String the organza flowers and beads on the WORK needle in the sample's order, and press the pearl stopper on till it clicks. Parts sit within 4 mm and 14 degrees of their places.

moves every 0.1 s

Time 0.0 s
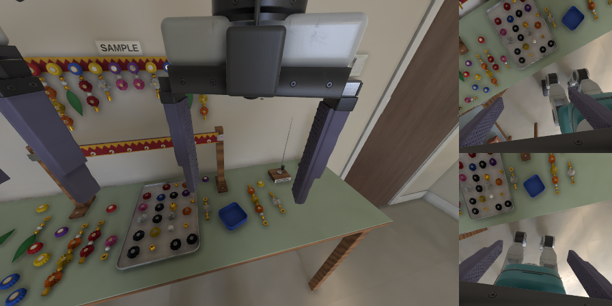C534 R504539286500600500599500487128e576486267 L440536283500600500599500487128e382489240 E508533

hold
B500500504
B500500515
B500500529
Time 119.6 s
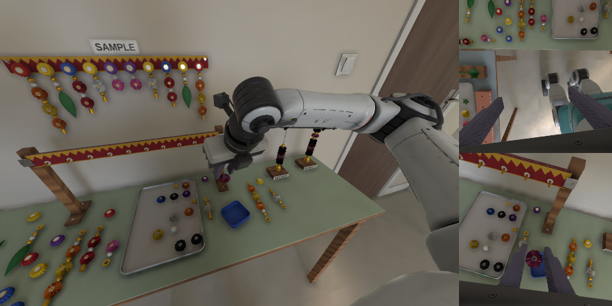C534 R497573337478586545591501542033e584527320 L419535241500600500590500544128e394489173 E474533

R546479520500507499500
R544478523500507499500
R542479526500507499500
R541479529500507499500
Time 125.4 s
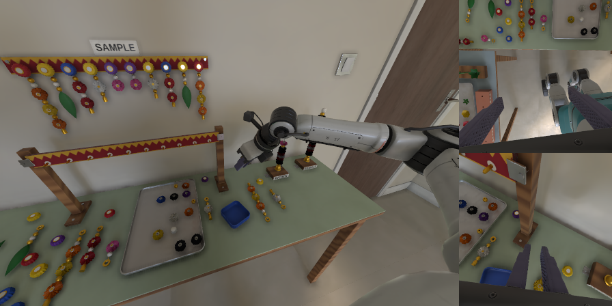C534 R506593366465584542576499565021e601541313 L419535241500600500590500544128e394489173 E474533

R453519486501484502500
R454519486501485501500e474506515
R454520485501485501500e473506514
R454521486501485502500e471508513
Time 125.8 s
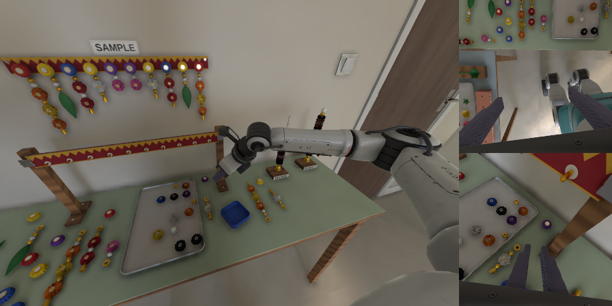C534 R488601360456583534561499580021e589544319 L419535241500600500590500544128e394489173 E474533

R455522486500485502500e472511511
R456521486500485502500
R460520487501486502500
R470516490501490501500
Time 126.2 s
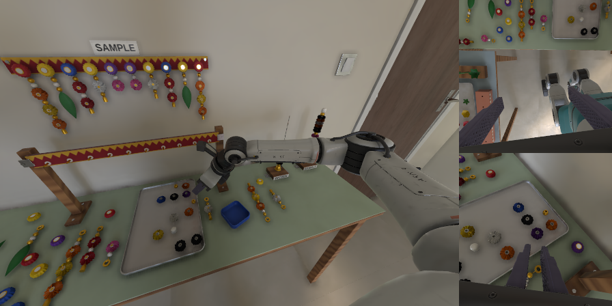C534 R466612353446581522538500592021e576549324 L419536241500600500590500544128e394489173 E474533

R481510494501494501500
R491504497
R498501499500499500500
hold
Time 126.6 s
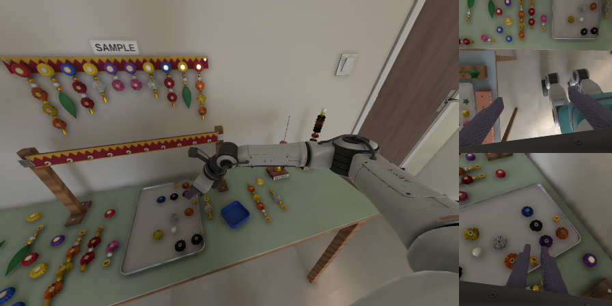C534 R460615351444581519533500594021e571551324 L419536241500600500590500544128e394489173 E474533

R500499501
hold
hold
hold
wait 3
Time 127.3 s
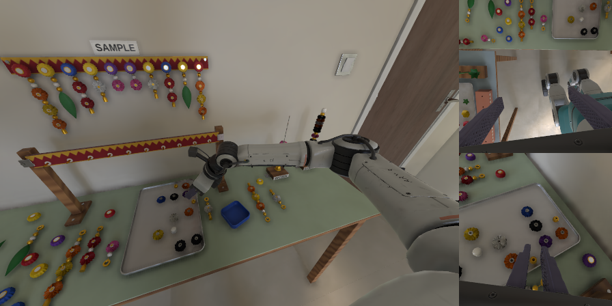C534 R460614351445581519533500595021e571551324 L419536241500600500590500544128e394489173 E474533

R501509500
R501518500
R500518500
R500513500
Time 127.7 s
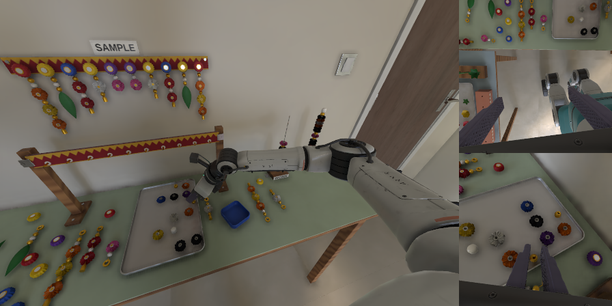C534 R461620351445581519533500595021e571553324 L419536241500600500590500544128e394489173 E474533

R500508499
R500505499
R500502500
hold
R500500500500500500497
hold
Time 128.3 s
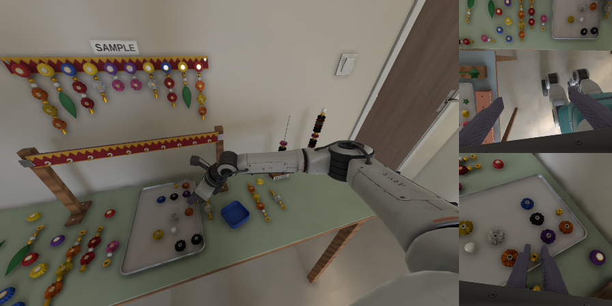C534 R461622351445581519533500595021e571555324 L419536241500600500590500544128e394489173 E474533

R500501500
hold
R500500500500500500497
hold
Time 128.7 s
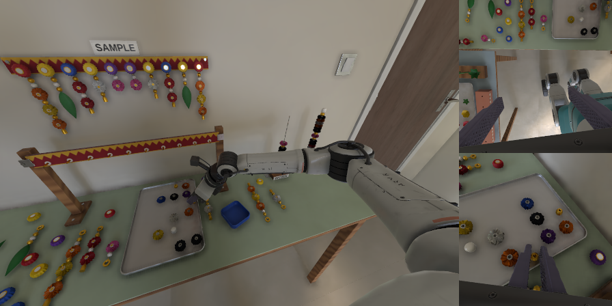C534 R461623351445581519533500595017e571555324 L419536241500600500590500544128e394489173 E474533

hold
hold
R500492500
R502482499
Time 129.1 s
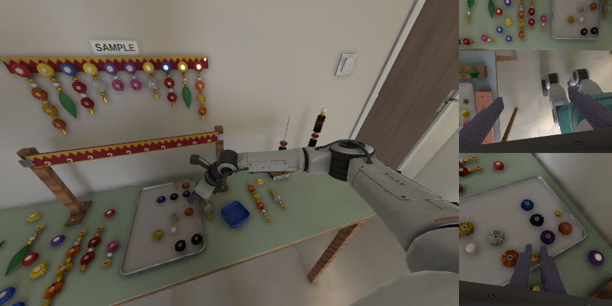C534 R461620351444581519533500595017e571554324 L419536241500600500590500544128e394489173 E474533

R513471496
R525464495500501500500
R533462499500505500500
R537464504499509500500
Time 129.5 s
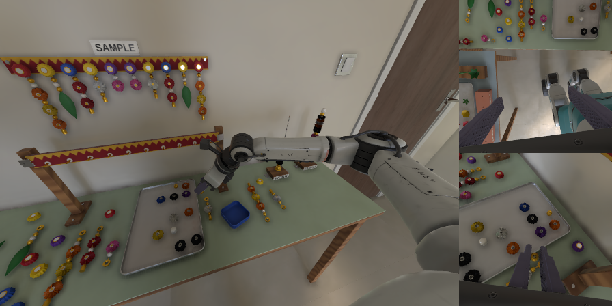C534 R472605350446581523538500593017e581547322 L419536241500600500590500544128e394489173 E474533

R539465511499512500500
R540467516500514500500
R539468519500515500500
R539469520499516499500
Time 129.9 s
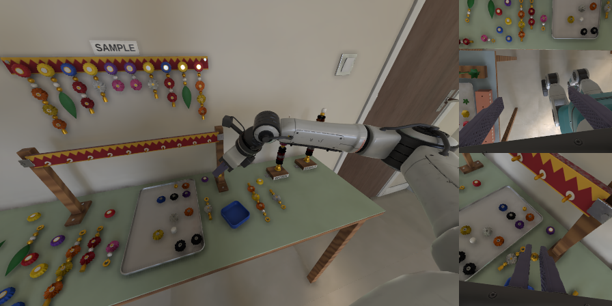C534 R490590358451581534557500582017e594541317 L419536241500600500590500544128e394489173 E474533

R539468521499517499500e518486489
R539469521500517500500e518487488
R539469521500516500500e515490489
R540469521500516499500e513491490
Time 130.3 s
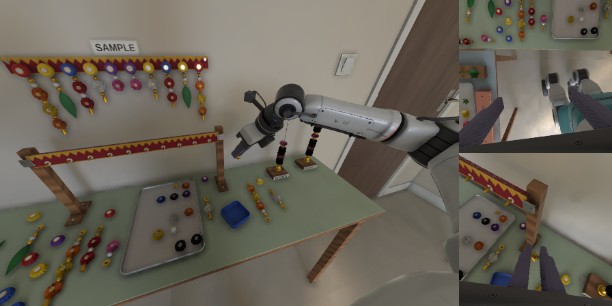C534 R505577366460581543574501568017e602536312 L419536241500600500590500544128e394490173 E474533

R539468521500517499500
R539468521500517500500
R540469521500517500500
R540469521500517500500
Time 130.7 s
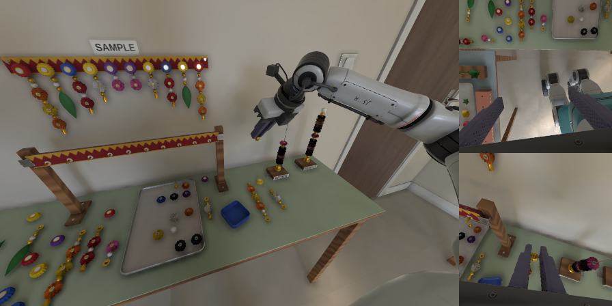C534 R525561376474581553590501543017e605533308 L419535241500600500590500544128e394489173 E474533

R539469521500516499500
R539470521500516499500
R540472523501515499500
R540475525501514500500
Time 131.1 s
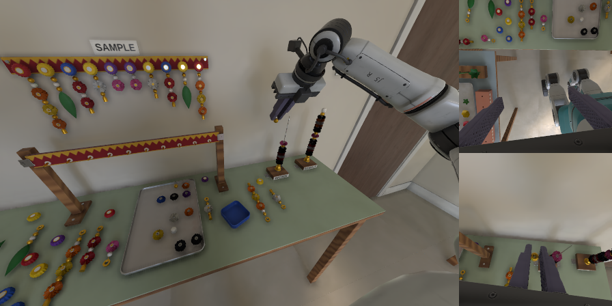C534 R543548386487581557598500521017e605529308 L419535241500600500590500544128e394489173 E474533

R540481528500512500500
R537487529500508499500
R527493524501504499500
R517498516501502500500e500496499
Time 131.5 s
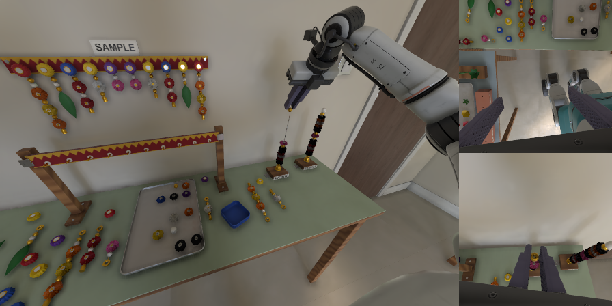C534 R557543397493581558599500511017e603527309 L419535241500600500590500544128e394489173 E474533

R508501508
hold
hold
R500500500
R500501500
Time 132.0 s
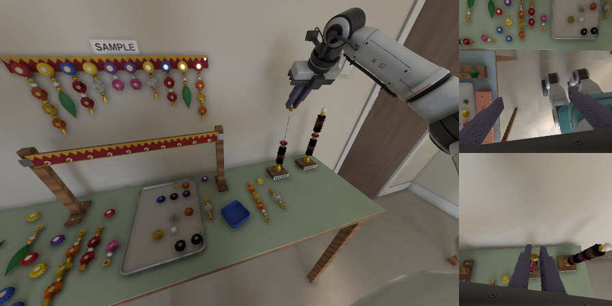C534 R558543399494581558599500510017e604526309 L419535241500600500590500544128e394489173 E474533

R500505500
R499510500
R500513500
R500514500
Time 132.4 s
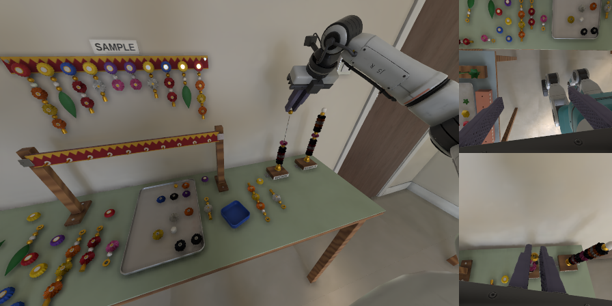C534 R558546399494581558599500510017e605528308 L419535241500600500590500544128e394489173 E474533

R500519500
R500525500
R500536500
R500544500
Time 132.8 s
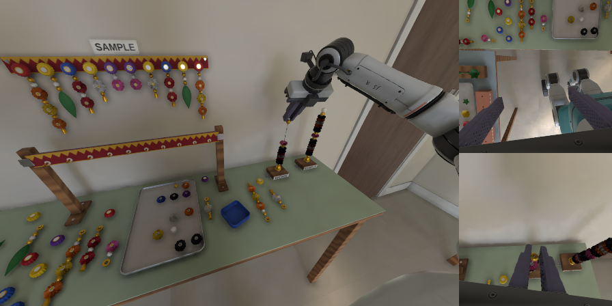C534 R558559399494581558599500510017e608532306 L419535241500600500590500544128e394489173 E474533

R500542500
R500535500
R500526500
R500518500500500500525
